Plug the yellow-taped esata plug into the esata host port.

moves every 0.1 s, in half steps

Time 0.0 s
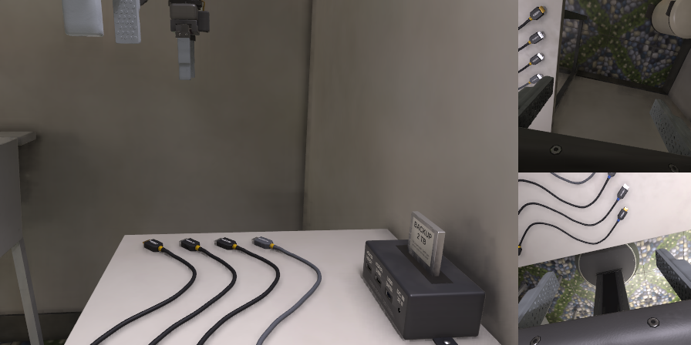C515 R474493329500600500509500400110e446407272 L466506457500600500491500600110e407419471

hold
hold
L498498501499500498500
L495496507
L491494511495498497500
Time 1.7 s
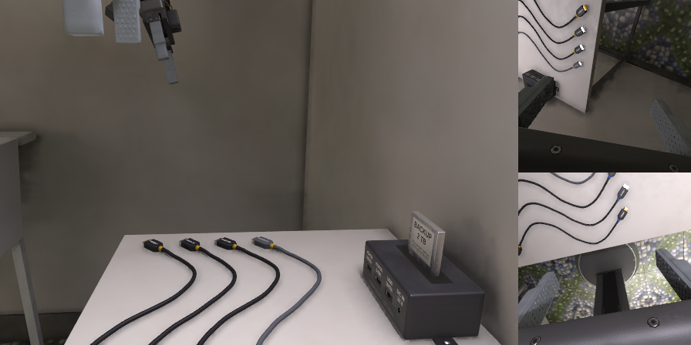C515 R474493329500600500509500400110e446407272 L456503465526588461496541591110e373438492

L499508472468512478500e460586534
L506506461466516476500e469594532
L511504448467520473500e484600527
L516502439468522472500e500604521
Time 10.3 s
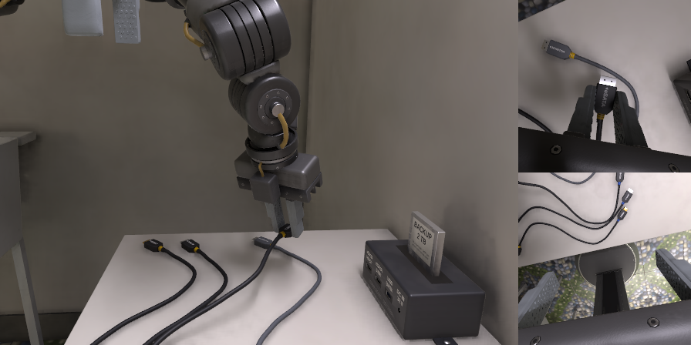C515 R474493329500600500509500400110e446407272 L515559392521593529581500441021e465461409

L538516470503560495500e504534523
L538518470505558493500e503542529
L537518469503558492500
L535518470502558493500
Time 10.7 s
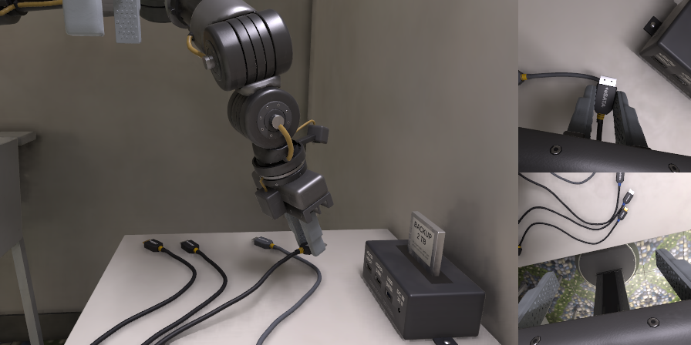C515 R474493329500600500509500400110e446407272 L523563386536591520548500412021e466468413

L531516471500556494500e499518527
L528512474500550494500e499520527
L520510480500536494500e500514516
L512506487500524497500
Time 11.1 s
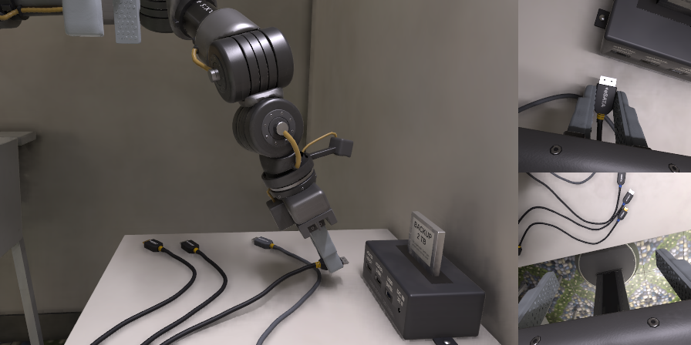C515 R474493329500600500509500400110e446407272 L529566380545589506514500401021e466471417

L505502493499512498500
hold
L500500500
hold
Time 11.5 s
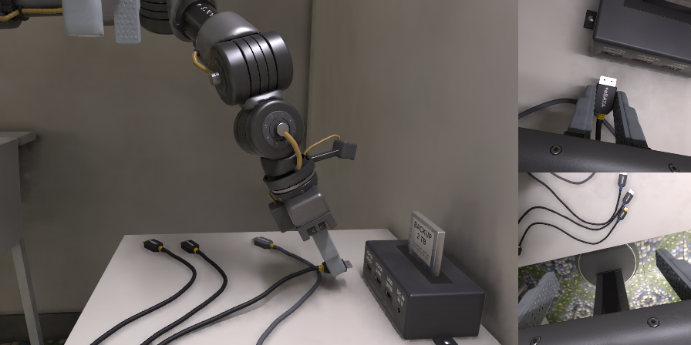C515 R474493329500600500509500400110e446407272 L530566379546589503509499400021e466472418

hold
hold
L506502500500500506500
L514502501499502511500
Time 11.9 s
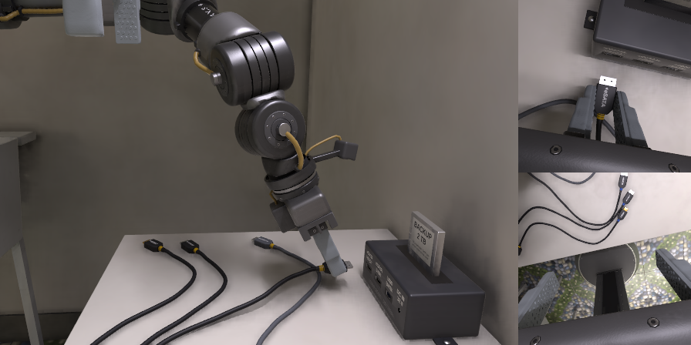C515 R474493329500600500509500400110e446407272 L530567379544590503509499400021e466472417

L521504503499502514500
L524504503499502514500
L518502503
L510500499
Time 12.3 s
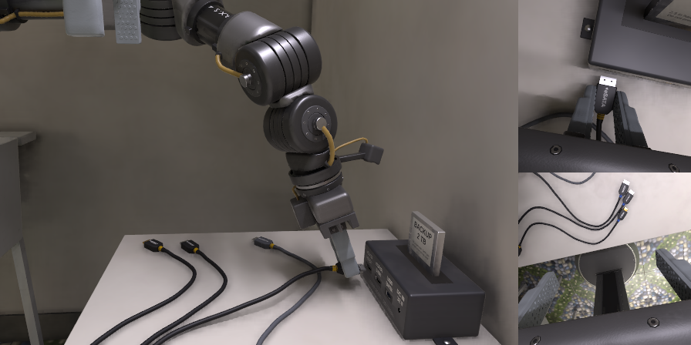C515 R474493329500600500509500400110e446407272 L535567380536593502507499400021e466474412

L504500502
hold
hold
hold
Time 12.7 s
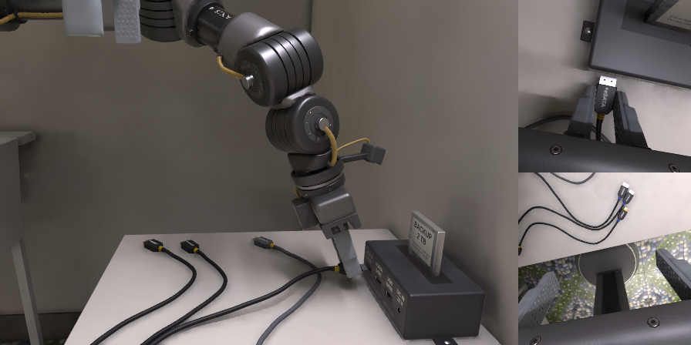C515 R474493329500600500509500400110e446407272 L535568380536593502508499400021e466474412

hold
hold
L502498499
L504498499
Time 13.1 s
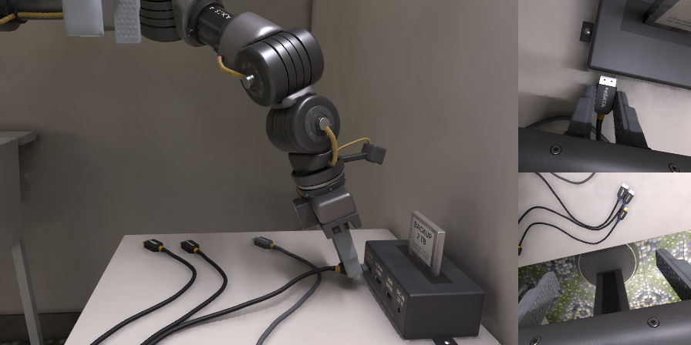C515 R474493329500600500509500400110e446407272 L536567380536593502508499400021e467474412

L507500499
L511500501
L513500502
L518500503
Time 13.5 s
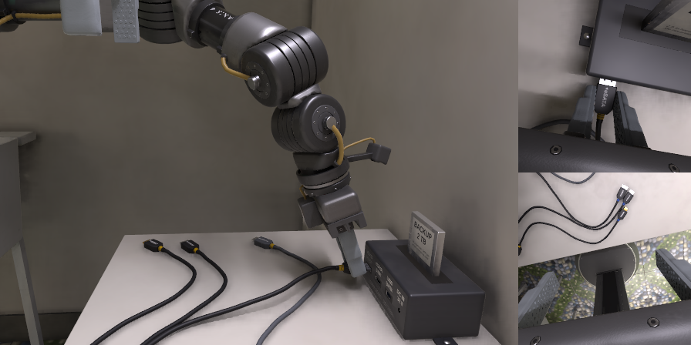C515 R474493329500600500509500400110e446407272 L537567380535594502507499400021e467475410

L523500502500498497500
L525502502
L525502502500500494500
hold
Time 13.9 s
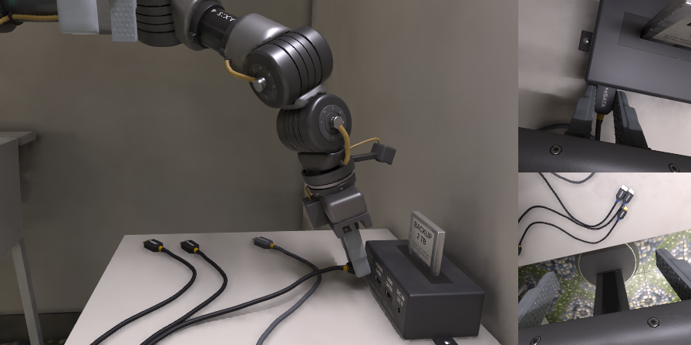C515 R473493329500600500509500400110e446407272 L538567380535594503508500400021e467477408

hold
L513500502
L506500500500500497500
L499500498499500498500
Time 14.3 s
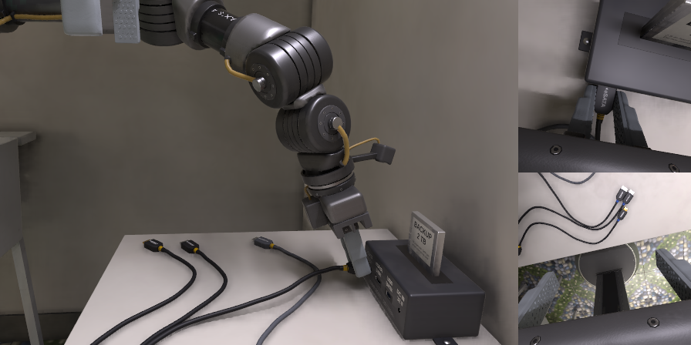C515 R474493329500600500509500400110e446407272 L538567380536593503508500400021e467476409

L493500498498502501500
L493500498
L493500498
hold
hold
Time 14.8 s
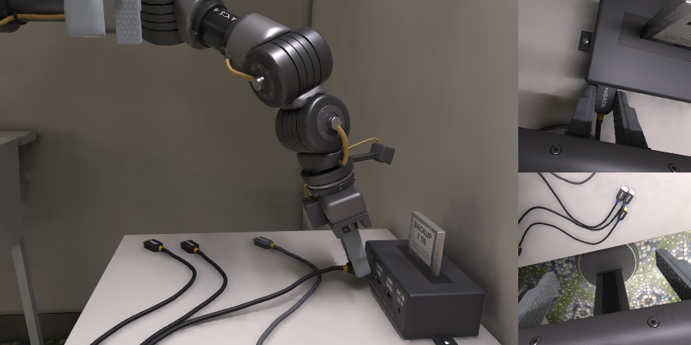C515 R474493329500600500509500400110e446407272 L538567380536593502508499400021e467476410

L493500498500500500521
hold
hold
hold
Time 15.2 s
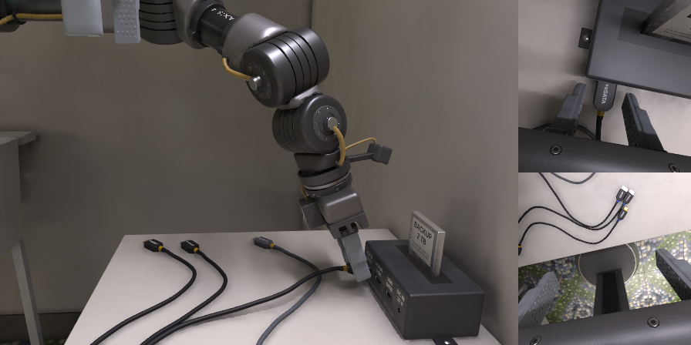C515 R474493329500600500509500400110e446407272 L537567380536593502508499400042e467475410

L498498501
L497494500
L494484500
L486464499
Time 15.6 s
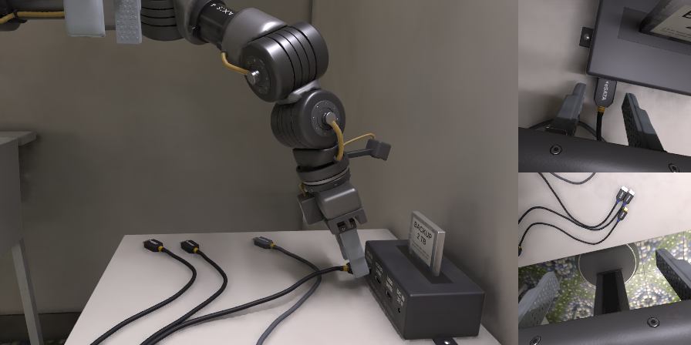C515 R474493329500600500509500400110e446407272 L536565380536593502508499400042e467474411

L480444498
L471428496
L466424497
L472438498
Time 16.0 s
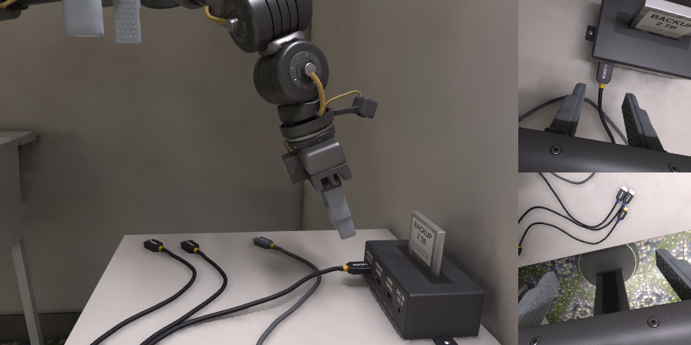C515 R474493329500600500509500400110e446407272 L530550380536593502508499400042e465463417

L480458498500500503500
L492480499
hold
hold
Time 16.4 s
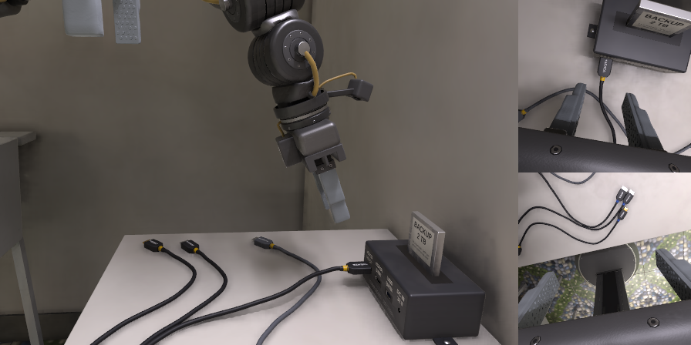C515 R474493329500600500509500400110e446407272 L529546379535594502508499400042e464458418

hold
L499500498
hold
hold
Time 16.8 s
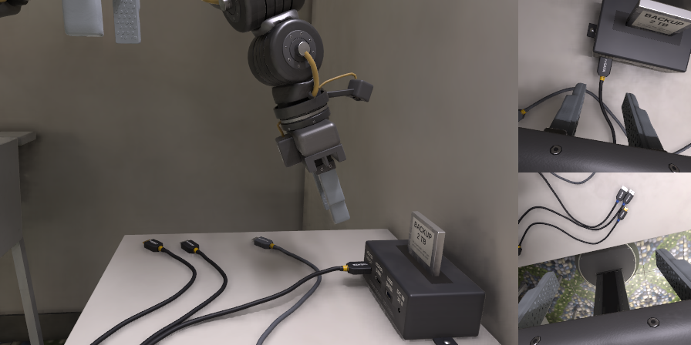C515 R474493329500600500509500400110e446407272 L529546379535594502508499400042e464459418

hold
hold
hold
